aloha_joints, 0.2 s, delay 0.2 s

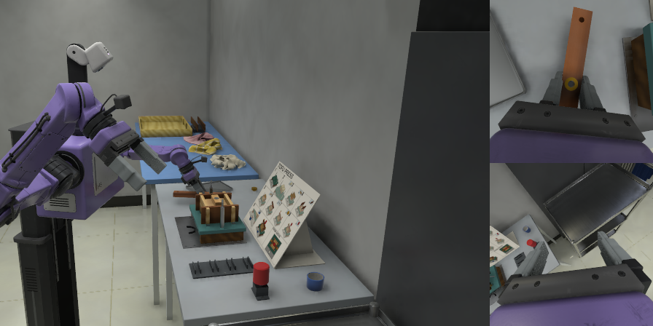R joints 144 89 84 92 52 110 -27, 471 -558 1246, 74 -5 -67, -10 -99 -4, 94. L joints 119 131 51 133 38 72 -4, 374 471 831, 52 5 -85, 10 -100 0, 34. Torso joints 695. Base. Camera 759 -1408 1526, -10 96 -27, 99 11 3
[2.082, 2.282, 0.897, 2.321, 0.656, 1.254, -0.069, 0.36, 2.516, 1.558, 1.465, 1.608, 0.907, 1.915, -0.471, 1.00, 0.695, 0.000, 0.000, 0.000]

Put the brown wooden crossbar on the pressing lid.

[2.104, 2.144, 1.189, 2.390, 0.877, 1.526, -0.247, 0.23, 2.516, 1.558, 1.465, 1.607, 0.907, 1.914, -0.471, 1.00, 0.695, 0.000, 0.000, 0.000]
